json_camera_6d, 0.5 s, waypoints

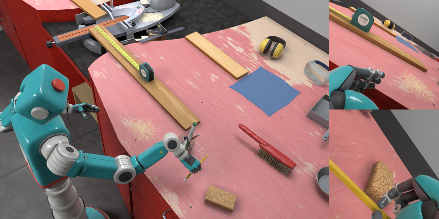R 119 236 1212, 18 69 70, 80 31 -51, 1, tips 11 21 72, 12 33 73, 4 29 42, -7 27 38, -14 28 34. L -322 17 1388, 81 52 -26, -55 52 -65, 63, tips 10 8 81, 14 -69 82, 3 -70 83, -8 -70 80, -19 -69 68. Camera 2052, 4 -65 -76
{"right": {"position": [0.119, 0.236, 1.212], "rotation": [0.573, -0.652, 0.496, 0.799, 0.311, -0.514], "gripper": 0.001, "thumb": [0.011, 0.021, 0.072], "index": [0.012, 0.033, 0.073], "middle": [0.004, 0.029, 0.042], "ring": [-0.007, 0.027, 0.038], "little": [-0.014, 0.028, 0.034]}, "left": {"position": [-0.322, 0.017, 1.388], "rotation": [0.206, -0.673, -0.710, -0.547, 0.523, -0.654], "gripper": 0.063, "thumb": [0.010, 0.008, 0.081], "index": [0.014, -0.069, 0.082], "middle": [0.003, -0.070, 0.083], "ring": [-0.008, -0.070, 0.080], "little": [-0.019, -0.069, 0.068]}}

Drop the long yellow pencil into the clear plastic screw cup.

{"right": {"position": [0.117, 0.133, 1.149], "rotation": [0.349, -0.582, 0.735, 0.765, -0.276, -0.582], "gripper": 0.000, "thumb": [0.012, 0.029, 0.069], "index": [0.014, 0.025, 0.068], "middle": [0.004, 0.029, 0.042], "ring": [-0.007, 0.027, 0.038], "little": [-0.014, 0.028, 0.034]}, "left": {"position": [-0.322, 0.017, 1.388], "rotation": [0.205, -0.673, -0.711, -0.547, 0.523, -0.653], "gripper": 0.063, "thumb": [0.010, 0.008, 0.081], "index": [0.014, -0.069, 0.082], "middle": [0.003, -0.070, 0.083], "ring": [-0.008, -0.070, 0.080], "little": [-0.019, -0.069, 0.068]}}
